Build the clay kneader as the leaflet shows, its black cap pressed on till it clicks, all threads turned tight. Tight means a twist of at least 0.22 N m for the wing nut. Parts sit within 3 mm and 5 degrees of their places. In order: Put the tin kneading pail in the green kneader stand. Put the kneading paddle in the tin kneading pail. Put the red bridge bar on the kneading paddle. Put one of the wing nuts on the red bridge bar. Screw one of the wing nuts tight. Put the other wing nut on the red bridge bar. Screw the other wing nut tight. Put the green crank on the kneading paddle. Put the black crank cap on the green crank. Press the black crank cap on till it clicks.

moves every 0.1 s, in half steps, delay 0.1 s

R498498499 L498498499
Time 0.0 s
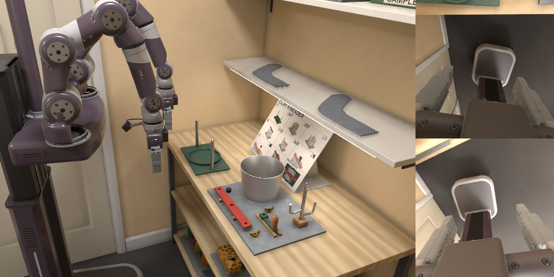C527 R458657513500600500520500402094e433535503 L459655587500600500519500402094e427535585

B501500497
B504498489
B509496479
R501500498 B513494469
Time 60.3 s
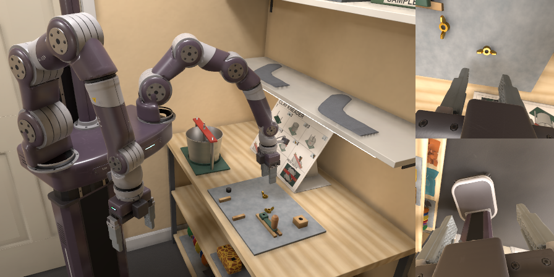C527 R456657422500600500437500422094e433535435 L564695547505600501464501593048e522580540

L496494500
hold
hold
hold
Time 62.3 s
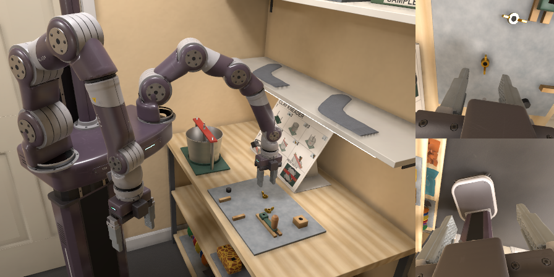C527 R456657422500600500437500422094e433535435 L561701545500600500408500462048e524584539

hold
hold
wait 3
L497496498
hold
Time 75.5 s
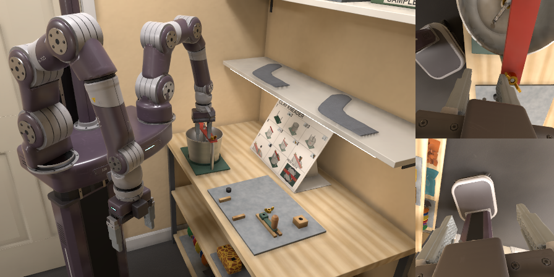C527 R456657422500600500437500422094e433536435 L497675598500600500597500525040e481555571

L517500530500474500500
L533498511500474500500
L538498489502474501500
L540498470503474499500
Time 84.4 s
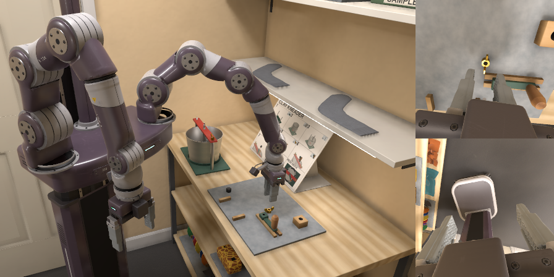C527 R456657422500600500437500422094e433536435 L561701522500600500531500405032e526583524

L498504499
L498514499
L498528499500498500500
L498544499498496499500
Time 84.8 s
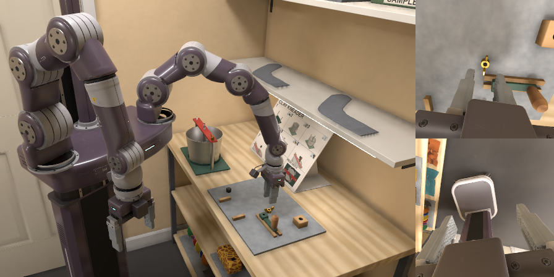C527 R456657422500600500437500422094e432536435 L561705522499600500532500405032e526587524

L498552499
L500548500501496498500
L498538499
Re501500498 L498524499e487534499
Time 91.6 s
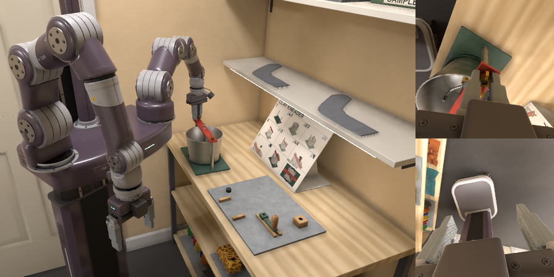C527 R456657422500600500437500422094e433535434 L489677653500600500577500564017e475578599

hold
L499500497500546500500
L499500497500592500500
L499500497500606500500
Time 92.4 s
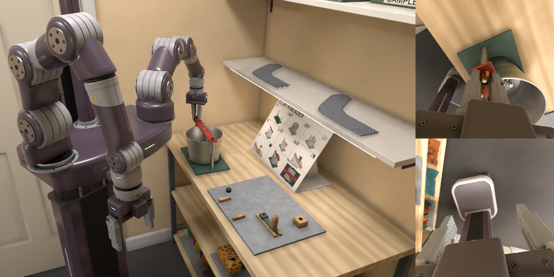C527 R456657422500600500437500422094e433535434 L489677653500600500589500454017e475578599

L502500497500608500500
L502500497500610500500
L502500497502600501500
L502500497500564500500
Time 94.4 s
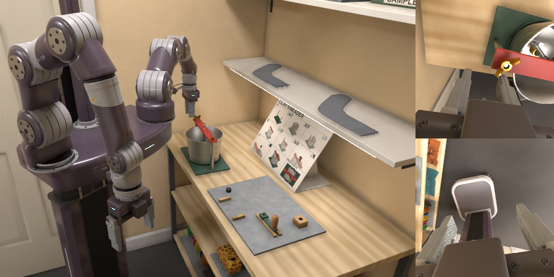C527 R456657422500600500437500422094e433535434 L481674659500600499541499409040e470579602

Re499500502 L536498530502474501500e520528514
Re498500503 L546498521503474499500e525512516
L541500500503474499500
L531500478500474500500
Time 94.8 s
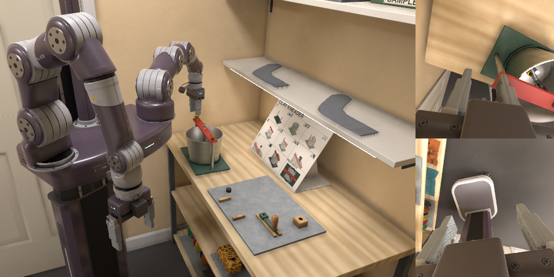C527 R456657422500600500437500422094e432536435 L489674663500600500559500419040e475583604

L512496463500474500500
L494496453501474498500
L474496449500474500500
L459498447498474499500
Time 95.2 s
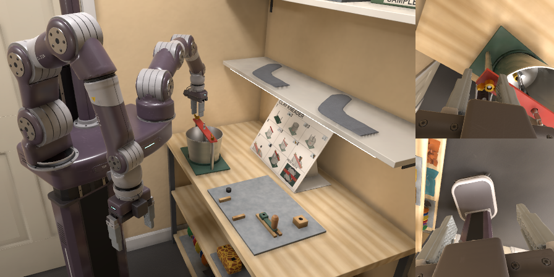C527 R456657422500600500437500422094e432536435 L488674655500600501574501433040e475573601

L453498462498476499500
L454496488500476500500
L467498509499474502500
L480498528499474502500
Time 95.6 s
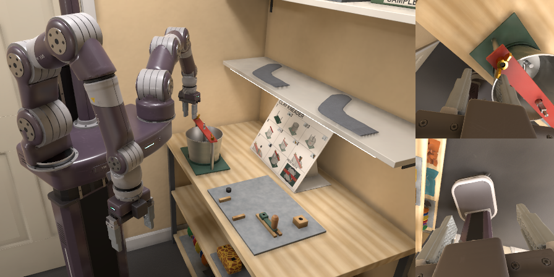C527 R456657422500600500437500422094e432536435 L479674651500600500586500449040e470570601

L498500540500474500500
L515498547500474500500
L526498540502474501500
L530500519502474501500
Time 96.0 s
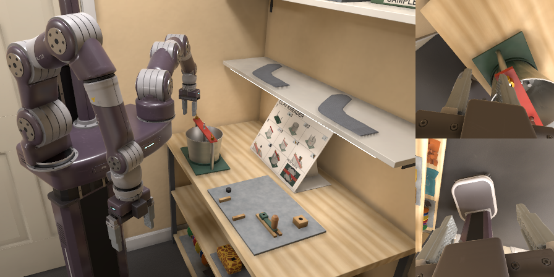C527 R456657422500600500437500422094e432536435 L482674661500600500594500467040e471578604

L532498493501476498500
L529496473501474498500
L519496451500474500500
L507498435500476500500
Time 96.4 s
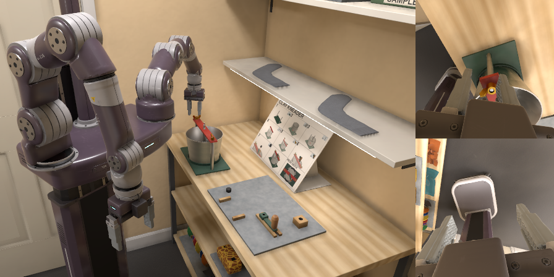C527 R456657422500600500437500422094e432536435 L487674657500600501599500486040e474575602

L492498433498476499500
L480496445498474499500
L470498472500474500500
L464500494500476500500
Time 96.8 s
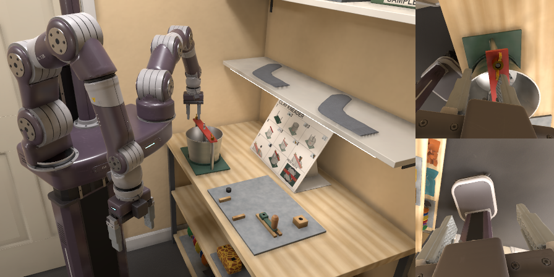C527 R456657422500600500437500422094e432536435 L484674646500600501600500506041e473567599

L467500518498474499500
L475498536498474499500
L487498543499474502500
L499498543502474501500
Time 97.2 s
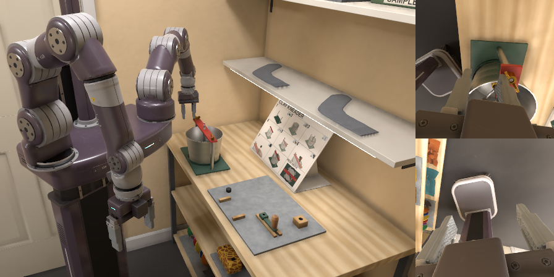C527 R456657422500600500437500422094e432536435 L479674653500600500597500526040e469571601

L516500529502474501500
L533498511502474501500
L541496489502476501500
L541498468501476498500
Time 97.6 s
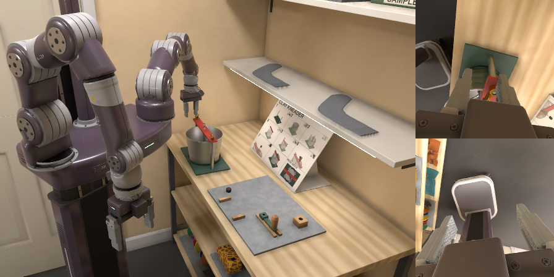C527 R456657422501600500437500422094e432536435 L484675656499600500590501544040e473574602

L536498452501474498500
L527498440500474500500
L508496445500476500500
L487496458498476499500
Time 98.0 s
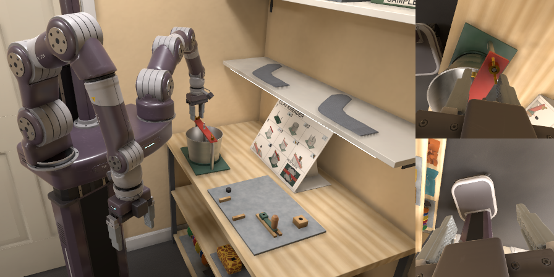C527 R456657422500600500437500422094e432536435 L489675645500600501579500561040e476567598

L471498479498474499500
L463500497498474499500
L460500519500474500500
L461498533500474500500
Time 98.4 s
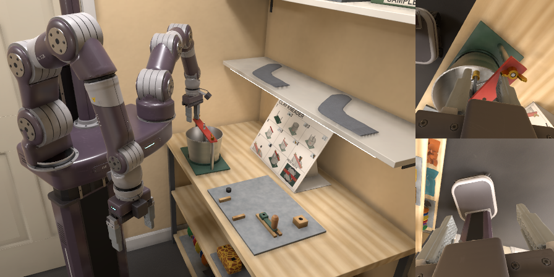C527 R456657422500600500437500422094e432536435 L482675645500600500565500576040e472566598

L478498538500474500500
L502498533500474500500
L524498523502474501500
L540498511502476501500
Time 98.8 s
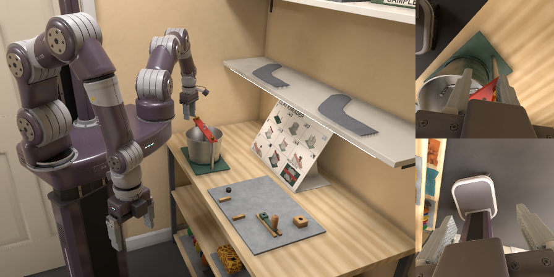C527 R456657422500600500437500422094e432536435 L482675652500600499549500587039e471571601

L554498494502476501500
L557498484503476499500
L528498495501486498500
L495498513
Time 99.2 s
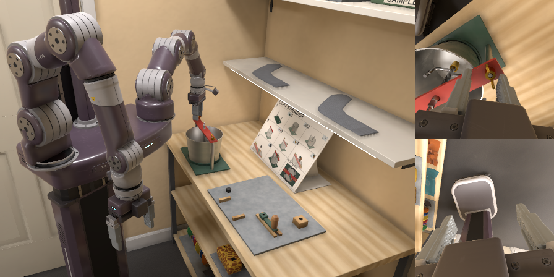C527 R456657422500600500437500422094e432536435 L491675651500600500534500594040e477572600

L486498513
hold
hold
hold
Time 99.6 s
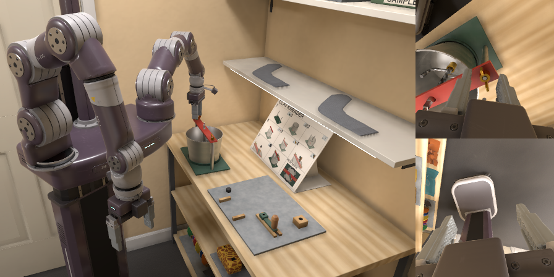C527 R456657422500600500437500422094e432536435 L489675653500600500534500594040e475573601

L499498497500500500460
L499498497
hold
hold
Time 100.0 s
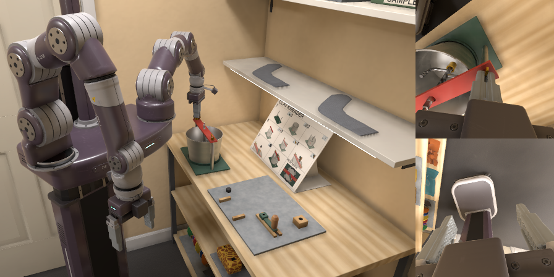C527 R456657422500600500437500422094e432536435 L489675653500600500534500594003e475573601

hold
hold
L499498497500536500505
L499498497500574500500
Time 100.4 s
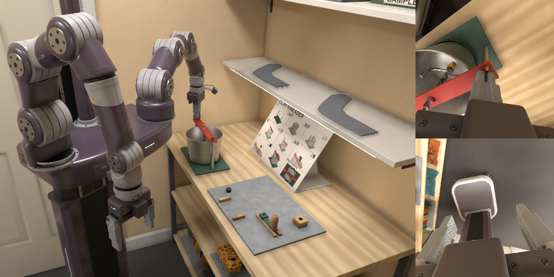C527 R456657422500600500437500422094e432536435 L489675653500600500545500589003e475573601

L499498497499586502500
L499498497499588502500
L499498497500588500500
L501498498500582500500
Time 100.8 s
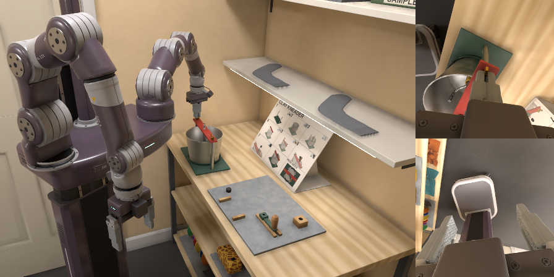C527 R456657422500600500437500422094e432536435 L489675653500600500590500543004e475573601

L501498498500550500500
L501498498500520500505
L501498498500506500505
hold
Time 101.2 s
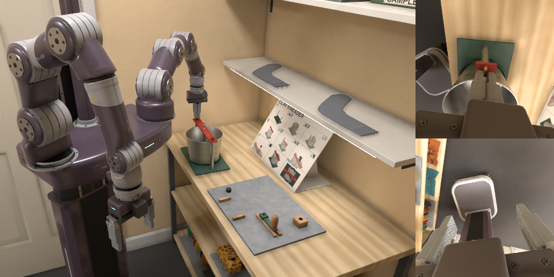C527 R456657422500600500437500422094e432536435 L489675653500600500597501523006e476574601

hold
hold
L501498498503504499526
hold
L499498497500502500500
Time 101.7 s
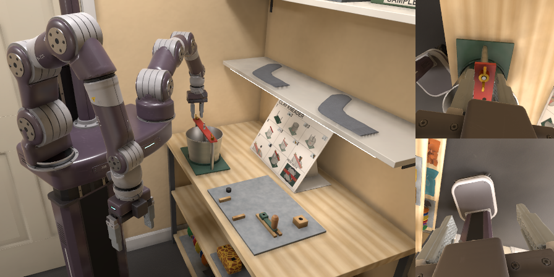C527 R456657422500600500437500422094e432536435 L489675653500600501598500521032e476573601

hold
hold
hold
L503488490500500500511
L508478477
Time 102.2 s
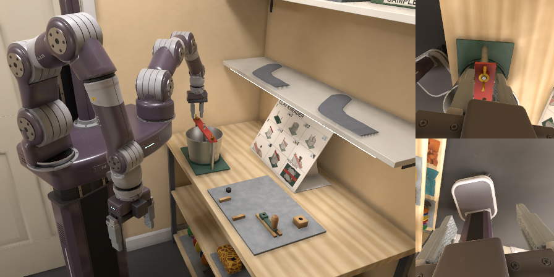C527 R456657422500600500437500422094e432536435 L489675653500600500598500521032e476572600

L517470461500498500500
L525466443
L535466426500498500500
L539472414500496500500
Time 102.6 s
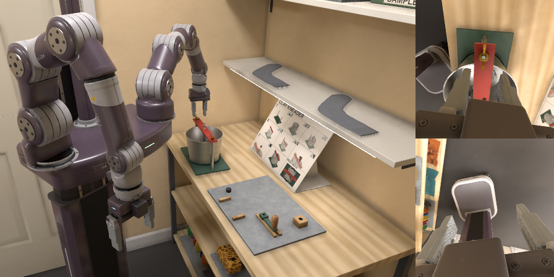C527 R456657422500600500437500422094e432536435 L494668643500600501598500522043e479561594

L542482404498496499500
L543492403498496499500
L546498402
L547502400498496499500
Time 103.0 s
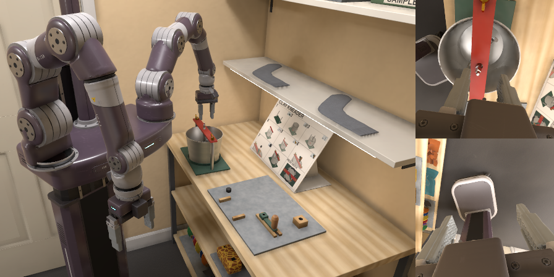C527 R456657422500600500437500422094e432536435 L503665623500600501597500525043e486551584

L545506399498496499500
L545508399498496499500
L545510399
L545512399497496501500
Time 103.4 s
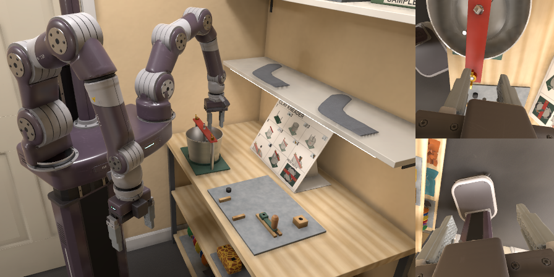C527 R456657422500600500437500422094e432536435 L513667601500600501596500528043e494548573

L545518399
L544522401498496499500
L545526404499496497500
L543530403
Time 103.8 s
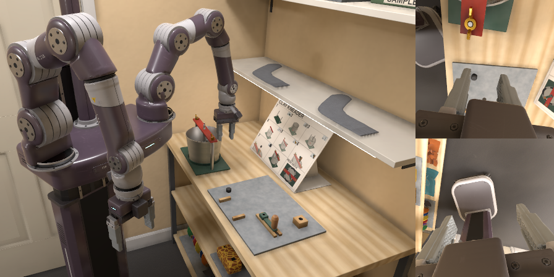C527 R456657422500600500437500422094e432536435 L523672579499600501595500530043e505549562

L543532403498496499500
L545534404
L545532404498496499500
L543532403
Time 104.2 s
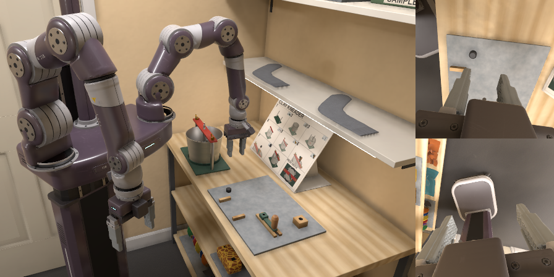C527 R456657422500600500437500422094e432536435 L533679558499600501594501533043e516555549

L543532403499496497500
L542532404
L543532403497496498500
L542532404
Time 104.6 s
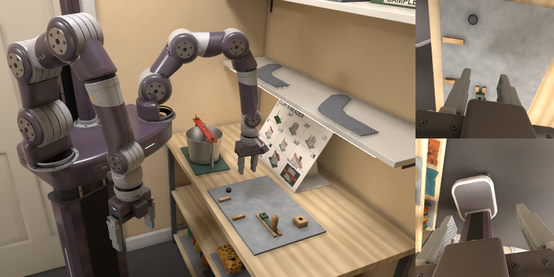C527 R456657422500600500437500422094e432536435 L543686537499600501594500535043e523563533

L540530408498498499500
L537528413498496499500
L531522428
L525518443
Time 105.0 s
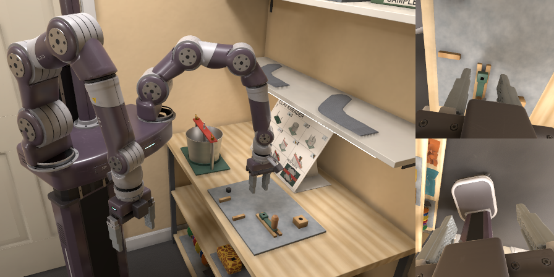C527 R456657422500600500437500422094e432536435 L551693518499600500593501538043e527571519

L517512461
L508506477499498497500
L504502489
hold
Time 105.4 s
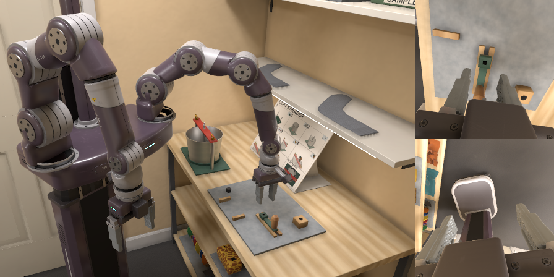C527 R456657422500600500437500422094e432536435 L555696510500600500592500539043e528574515

hold
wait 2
L497498501
L496498503
hold
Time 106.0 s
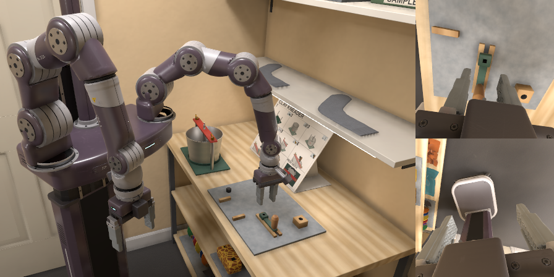C527 R456657422500600500437500422094e432536435 L555696510500600500592500539043e528574516

hold
hold
L497510501
L497526501
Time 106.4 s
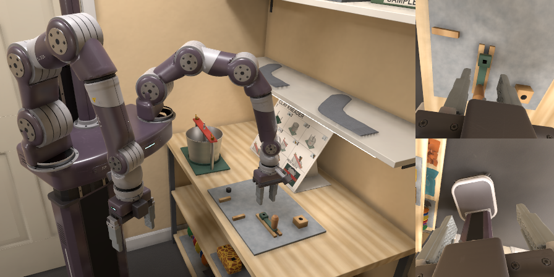C527 R456657422500600500437500422094e432536435 L555697510500600500592500539043e528575516

L497542501500500500500
L497554501
L497556501500500500500
L497550501
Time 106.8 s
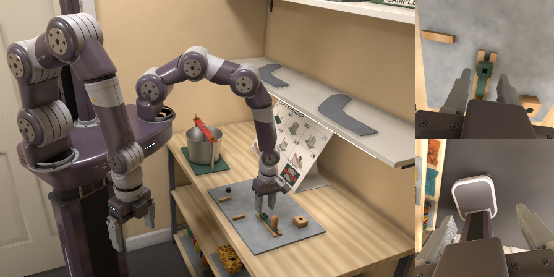C527 R456657422500600500437500422094e432536435 L555708511499600500592501539043e530586515

L498536499
L498522499
hold
L497500501
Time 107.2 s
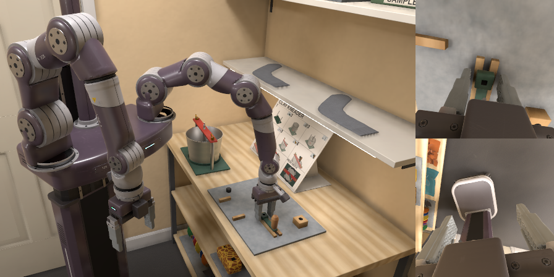C527 R456657422500600500437500422094e432536435 L555714511500600500592500539043e531591515

hold
hold
L497498501500500500460
L497498501500500500460
L498498499500500500472
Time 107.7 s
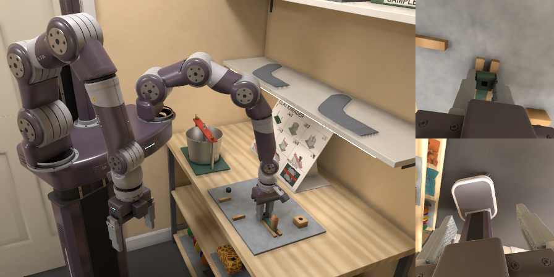C527 R456657422500600500437500422094e432536435 L555714511500600500592500539026e531591515

hold
L497490501
L495478504
L488466521500504500500
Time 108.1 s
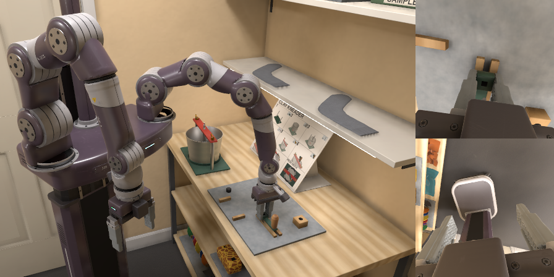C527 R456657422500600500437500422094e432536435 L554713511499600500592500539026e530589516

L476456546500508500500
L464452567500510500500
L458450579500512500500
L455450585500514500500
